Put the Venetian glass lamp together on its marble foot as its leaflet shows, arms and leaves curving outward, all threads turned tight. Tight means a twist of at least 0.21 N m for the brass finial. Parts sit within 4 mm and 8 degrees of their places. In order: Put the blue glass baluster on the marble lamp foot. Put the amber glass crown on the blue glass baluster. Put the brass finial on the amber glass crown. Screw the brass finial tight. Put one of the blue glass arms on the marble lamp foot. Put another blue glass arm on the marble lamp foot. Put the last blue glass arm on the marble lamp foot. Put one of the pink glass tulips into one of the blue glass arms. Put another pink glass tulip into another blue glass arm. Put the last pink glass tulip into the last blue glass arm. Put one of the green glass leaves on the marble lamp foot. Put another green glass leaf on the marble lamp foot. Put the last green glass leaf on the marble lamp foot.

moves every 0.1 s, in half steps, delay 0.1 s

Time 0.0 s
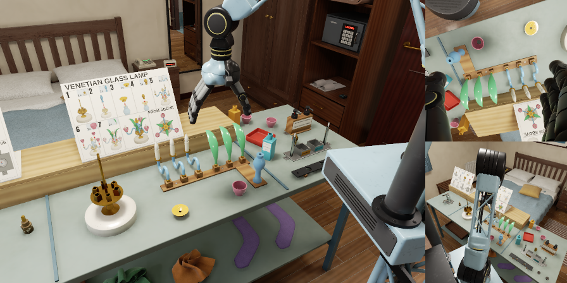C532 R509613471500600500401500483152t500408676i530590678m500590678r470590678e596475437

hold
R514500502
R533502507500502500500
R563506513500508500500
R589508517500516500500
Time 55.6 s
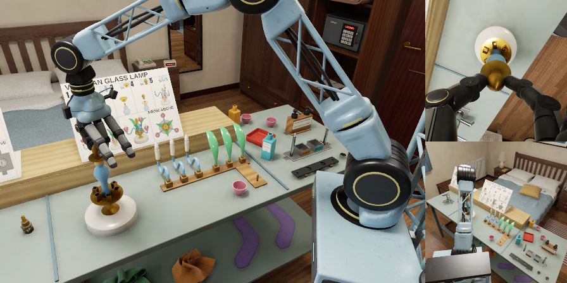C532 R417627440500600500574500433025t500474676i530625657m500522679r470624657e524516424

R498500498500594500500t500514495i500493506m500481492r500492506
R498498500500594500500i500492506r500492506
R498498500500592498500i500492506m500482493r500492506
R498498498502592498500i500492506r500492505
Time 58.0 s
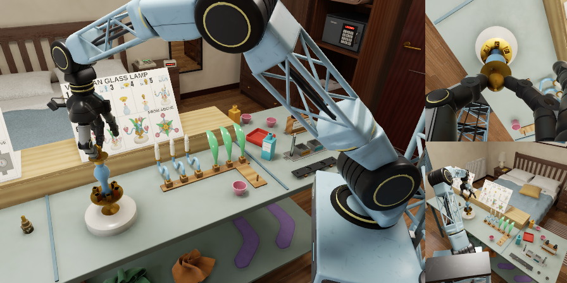C532 R417627441500600499511501599022t500476676i530595676m500521678r470595676e512521386

R502498502500592500500
R502498502500592500500
R502498502500594500500
R502498500500592500500e485522466
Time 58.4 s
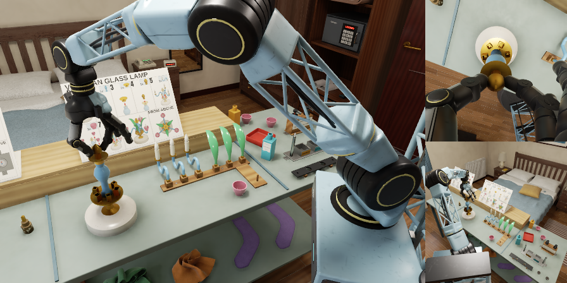C532 R417628441499600499572501570022t500476676i530595676m500521678r470595676e510524380

R502498500500580498500
R502498500500566498500
R502498500500538500500
R502498500500514500500
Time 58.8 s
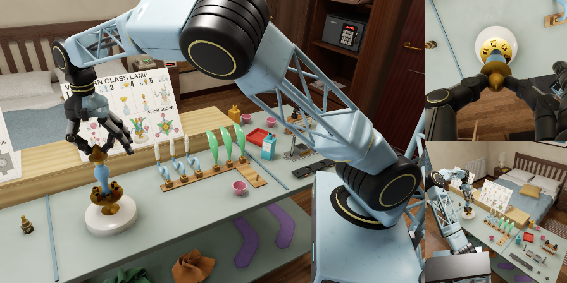C532 R417628441500600499598500518022t500476676i530595676m500521678r470595676e507529375

hold
hold
Rt500511496m500485494r500499500
Rt500510497m500487495
Rt500505499m500493498
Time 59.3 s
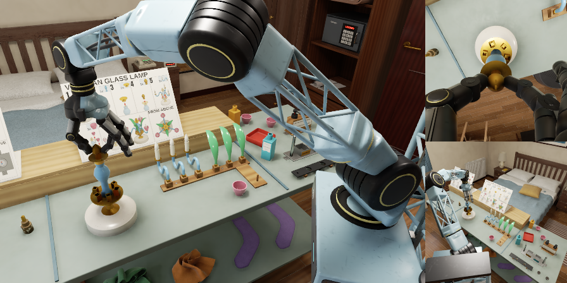C532 R417628441500600500599500511023t500475676i530595676m500521678r470594676e507529374

Rt500501500m500499500r500501500
Rt500499500m500501500
hold
R500500500500486500500t500499499m500501499
R500500500500460500500
R500500502500436500500t500496500i500502499m500505500r500502499
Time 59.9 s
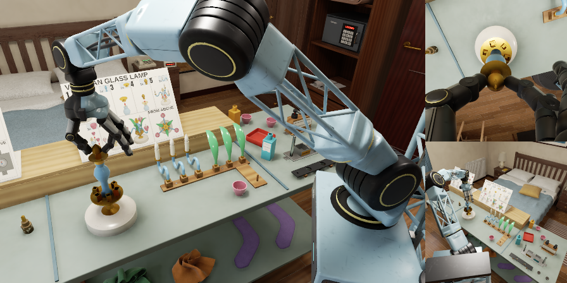C532 R417627441500600500598500519027t500473676i530595676m500523678r470595676e507529374

R500498502500418502500t500492500i500515492m500507500r500515492
R500498502500410502500t500493500i500517491r500520488e516480524
R502498500500406500500t500497500i500516490r500520487
R500498500502406500500i500515490r500514489
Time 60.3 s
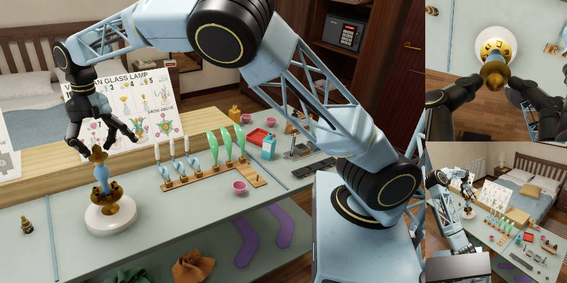C532 R417627441500600500570500571039t500467676i530609669m500530678r470611668e509525380

R500498500500406500500i500512491r500510492
R500498500500408500500i500509493
R500500500500408500500
R500500500500406500500i500504496r500501499
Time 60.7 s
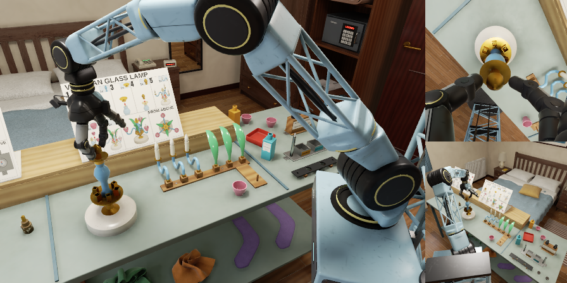C532 R417627441500600500517500598040t500467676i530621660m500530678r470623658e512521386

R500498500500406500500i500502498r500501499
R500498500500408500500e510490525
R500500498500408500500i500503497
R500500498500408500500
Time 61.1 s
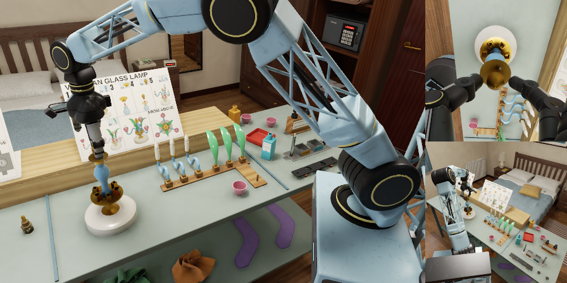C532 R417627441500600500444500583040t500467676i530622659m500530678r470624657e515519392

R500498500500408500500
R500500500500408500500
R500500500500406498500
R502500500500406498500
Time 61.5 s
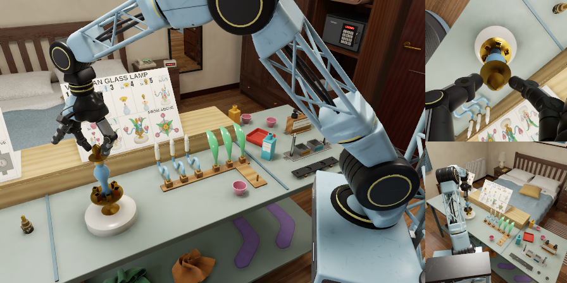C532 R417627440500600501404500528040t500467676i530622659m500530678r470625657e517517399

R500500500500408500500
R500500500500408500500
R500500500500408500500e507498523
R500500500498408500500
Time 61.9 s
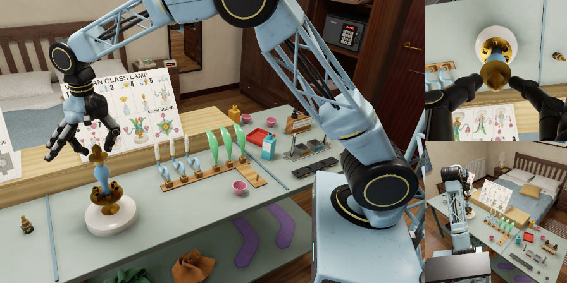C532 R417627440500600501405500469040t500467676i530622659m500530678r470625657e519516405

R502500500498408500500
R500498502500406500500
R500500500500406500500
R500500498500408498500
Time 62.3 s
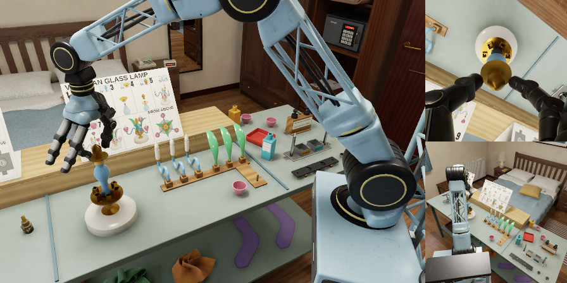C532 R417627440500600500454500411040t500467676i530622659m500530678r470625657e521515411

R502500500500408500500
R502500502500408500500
R502498502500406500500
R500498502500406500500e507498523
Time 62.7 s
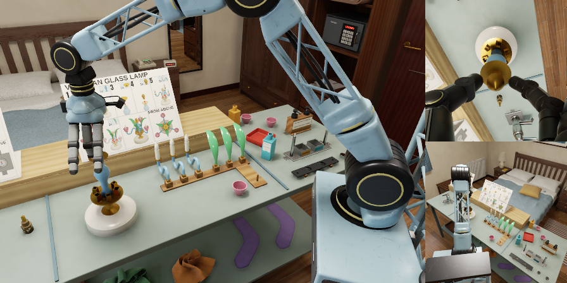C532 R417627440500600500520500402040t500467676i530622659m500530678r470625657e523515418

R500500500500408502500
R502500500500414500500
R502500500500424500500
R500500500500448500500
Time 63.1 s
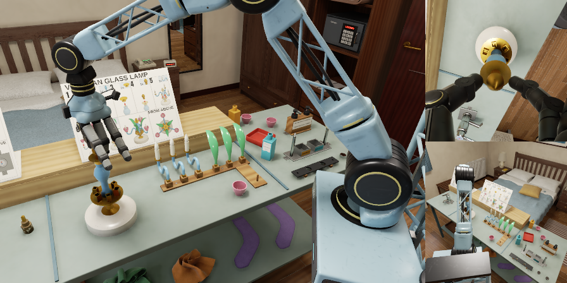C532 R417627440499600500571501429040t500467676i530622659m500530678r470625657e525515423

R500500500500476500500
hold
hold
hold
Rt500503500i500503497m500497500
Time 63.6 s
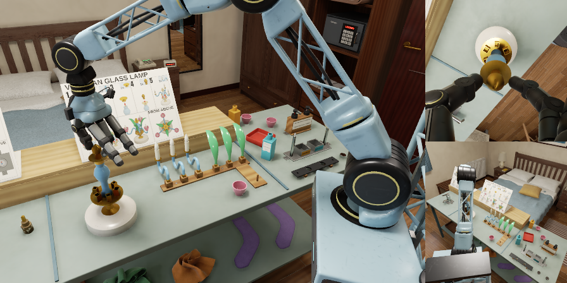C532 R417627440499600500586501449040t500467676i530622659m500530678r470625657e525516425

Rt500507500m500494500
Rt500510500m500491500
R500500500500506500500t500511500i500503497m500490500
R500500500500526500500t500503499i500502498m500496499r500499501
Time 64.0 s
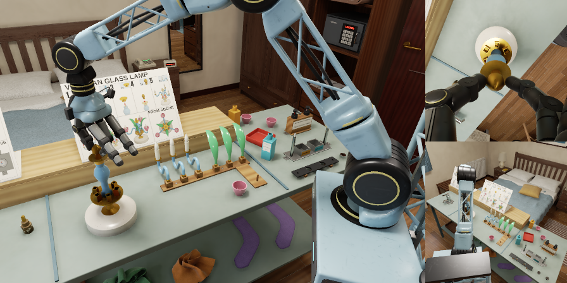C532 R417627440499600500585501448026t500474676i530621660m500523678r470625657e525516425

R502500500500550500500t500505498i500499500m500492497r500494505
R502500500500574500500t500510496i500496503m500485494r500493506
R500500500500588500500t500511496i500494505m500484494r500492506
R500500500500592500500t500513496i500495504m500483494r500492506
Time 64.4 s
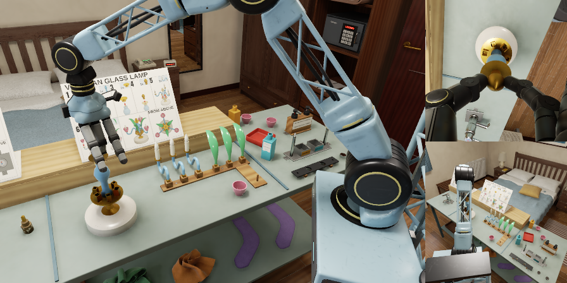C532 R417627440499600500564501423023t500475676i530616664m500521677r470620661e524515422

R500500500500594500500i500496503r500492506
R498500500500594500500r500492505
R498500500500594500500i500497502r500492505
R498500500500594500500r500492505e489502465
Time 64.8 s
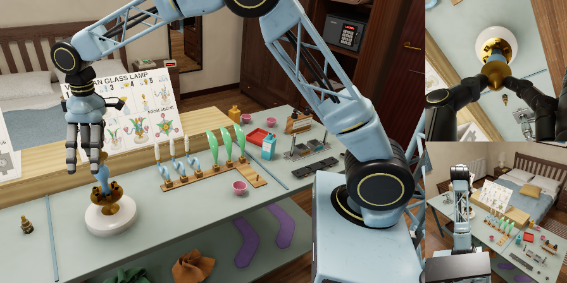C532 R417627440500600500492500400022t500476675i530610669m500521677r470609669e522515417

R498500500500592500500m500482494r500492505
R498500500500592500500i500499500r500492504
R500500500500594500500i500499501r500493503
R500500500500594500500i500497502r500495502
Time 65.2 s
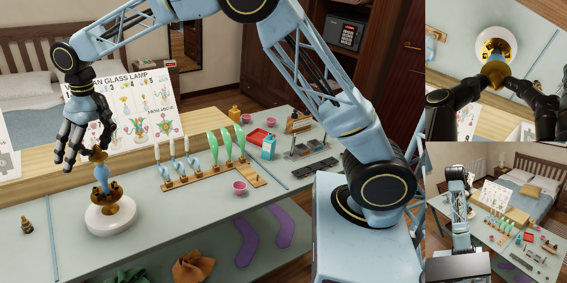C532 R417627440500600500431500428022t500476676i530607670m500521677r470599674e520516410

R498500500500592500500i500496502r500496502
R498500502500592500500i500499501
R500500502502594500500i500499500
R500500502502594500500i500498501e489506463
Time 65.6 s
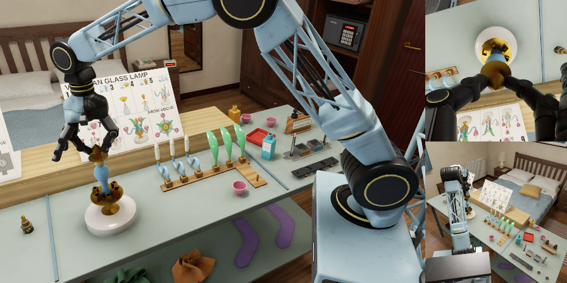C532 R417627440500600500401500488022t500476676i530605672m500521677r470595676e519516405

R500500502500592500500i500499500
R500500502500592500500i500497501
R500500502500594500500
R502500502500594500500i500495502
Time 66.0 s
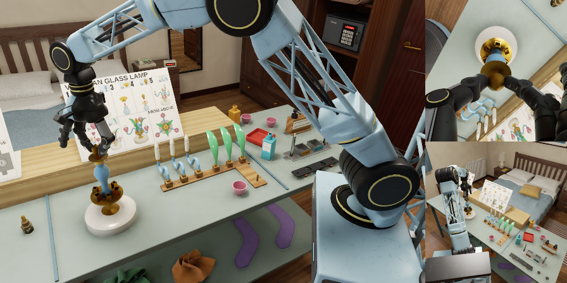C532 R417627440500600500416500554022t500476676i530602673m500521677r470594677e516517398

R502500502500592500500i500495502
R502500502500592500500i500495502e491510463
R502500502500594500500
R502500502500594500500
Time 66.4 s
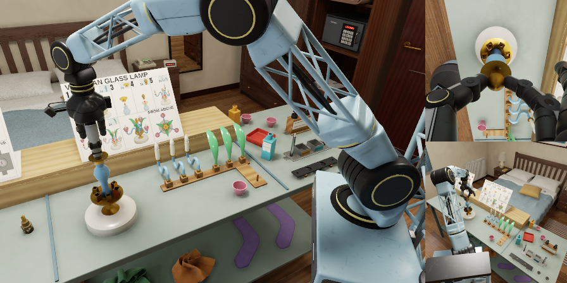C532 R417627440500600500460500592022t500476676i530597675m500521678r470594677e514519391

R502500502500594500500
R502500502500594500500
R502500502500594500500
R502500502500592500500
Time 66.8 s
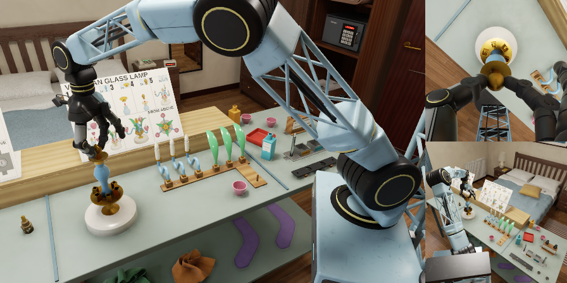C532 R417627441499600500537501593022t500476676i530595676m500521678r470594677e512522385

R502500502500592500500
R502500502500594500500e487522464
R502500500500592500500
R502500500500580500500
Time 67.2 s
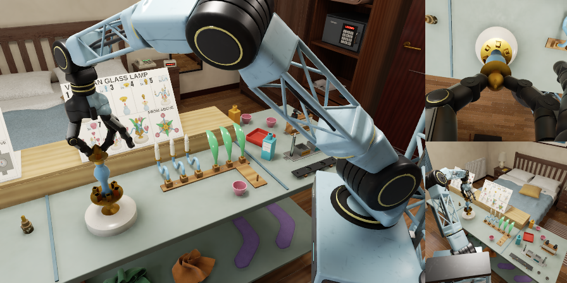C532 R417627441499600500587501549022t500475676i530595676m500521677r470594677e509525378

R502500500500566500500
R502500500500538500500
R502500500500514500500
hold
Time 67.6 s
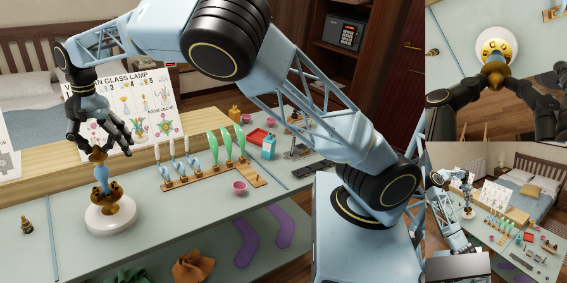C532 R417627441499600500599501512022t500475676i530595676m500521678r470594677e507528374

hold
Rt500509497m500487496
Rt500503499m500496499
Rt500499500m500501500
R500500500500496500500
R500500502500474500500m500501500
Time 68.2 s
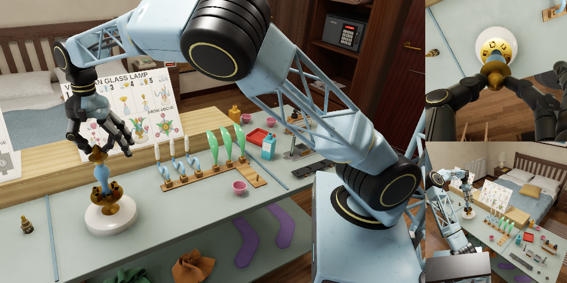C532 R417627441499600500599501512025t500473676i530595676m500522678r470594677e507529373

R500500502500446500500t500499500m500501500
R500500502500424500500t500497500m500503500
R500498500500412500500t500493500i500510495m500507500r500510495e510482525
R500498500500408500500t500493499i500519489m500507500r500517491
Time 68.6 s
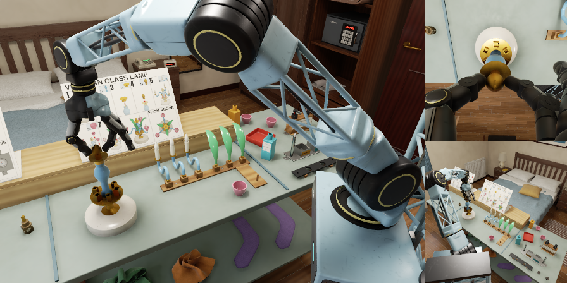C532 R417628441499600500586501551029t500471676i530596676m500524678r470594676e509526377

R500498498500406500500t500496499i500520488r500517490
R500500500500406500500t500499500i500517488r500516489
R500500500500406500500i500511492r500514489
R500500500500408500500i500507494r500511492
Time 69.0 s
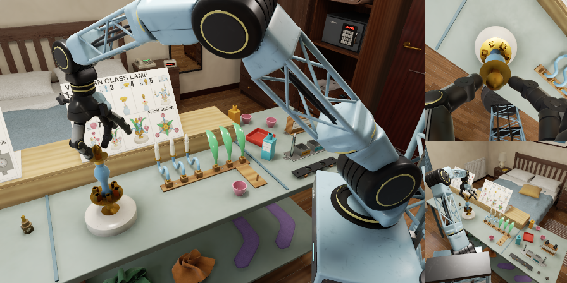C532 R417628441500600500542500591040t500467676i530616663m500530678r470613666e511522383

R500498500500408500500i500504497r500507495
R500498500500408500500i500502498
R500500498500406500500i500501499e510492525
R500502498500406500500
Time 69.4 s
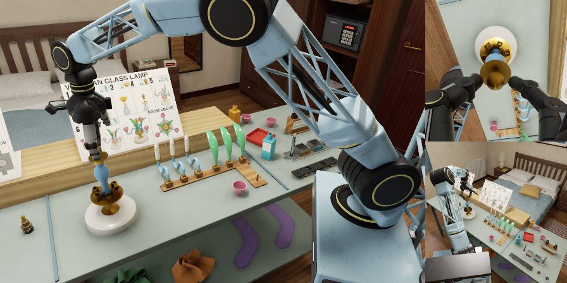C532 R417627441500600500475500597040t500467676i530624657m500530678r470624657e514519391

R500500500500408500500
R500498500500408500500
R500498500500408498500
R500500498500408498500
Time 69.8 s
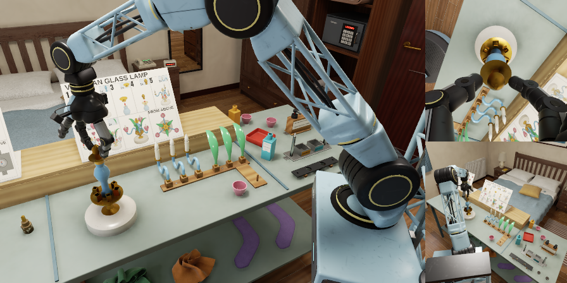C532 R417627440500600500414500552040t500467676i530624657m500530678r470624657e516518396

R500502500498408500500
R502500500498406500500
R500498500498406500500
R500500498500408500500
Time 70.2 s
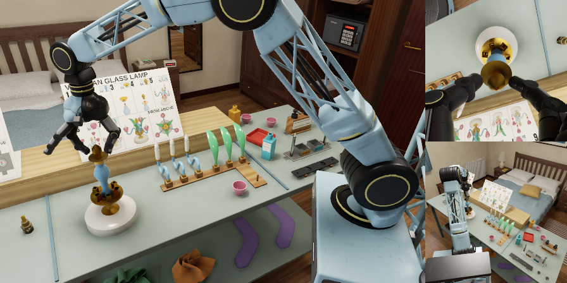C532 R417627440501600500401501485040t500467676i530624657m500530678r470624657e518517403

R500500502500408500500e507498523
R502500502500408500500
R500500500498408500500
R500500500498408500500
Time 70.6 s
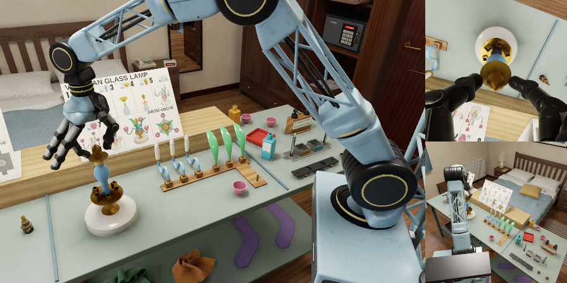C532 R417627440501600500426500432040t500467676i530624657m500530678r470624657e520516409

R500500502500406500500
R502500500500406500500
R502500500500408500500
R502498500498408502500
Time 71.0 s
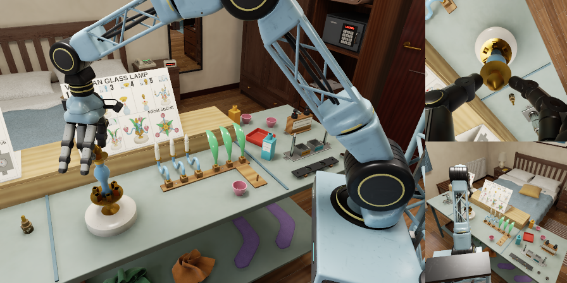C532 R417628440501600500495500400040t500467676i530624657m500530678r470624657e522516415

R500498500498406502500e510498525
R500500502500406502500
R500500500500410500500
R502500502500420500500
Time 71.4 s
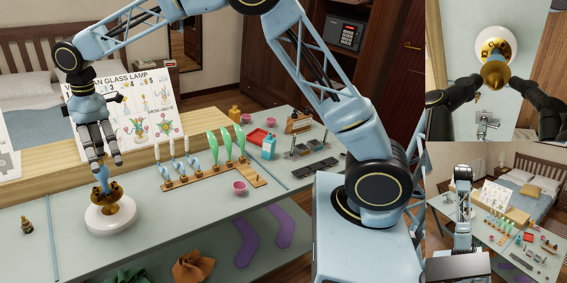C532 R417627440499600500552500415040t500467676i530624657m500530678r470624657e524515421

R500498502500434500500
R500500500500462500500
R500500498500486500500
hold
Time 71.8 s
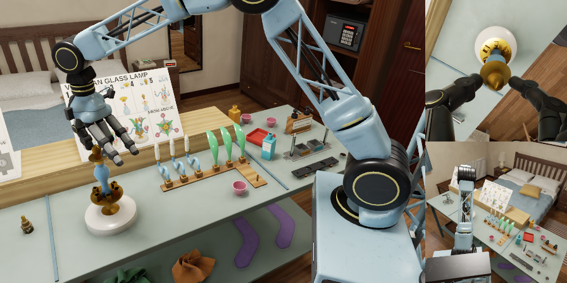C532 R417627440500600500585500448040t500467676i530624657m500530678r470624657e525516426

hold
hold
hold
R498500500t500504500m500497500
R498500500502502500500t500507500m500493500
